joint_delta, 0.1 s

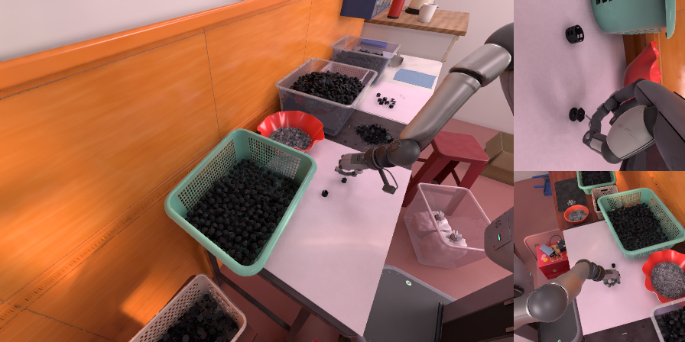R joints 139 20 34 127 61 53 -91, 464 -84 23, 10 -38 -92, 96 26 0, 0, tips 15 33 90, 16 42 91, 6 37 53, -8 36 47. Torso joints 562. Camera 410 498 556, 40 -58 -71, -82 -57 0

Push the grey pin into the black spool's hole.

R499448506487530534479500t501505497i501495497m500500500r500500500
